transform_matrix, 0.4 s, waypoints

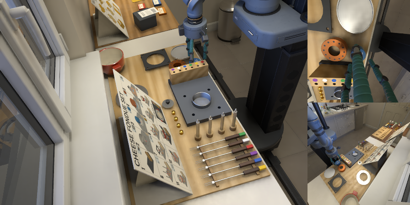R 355 -14 875, 0 0 -100, -64 -77 0, 74. Base. Camera 694 929 1662, -7 -68 -73, -96 24 -13
matrix: 0.770 -0.639 -0.002 0.355 -0.639 -0.770 -0.004 -0.014 0.001 0.004 -1.000 0.875; gripper: 0.074
base: 0.000 0.000 0.000

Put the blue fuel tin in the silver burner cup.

matrix: 0.821 -0.571 0.000 0.357 -0.571 -0.821 0.003 -0.016 -0.002 -0.002 -1.000 0.856
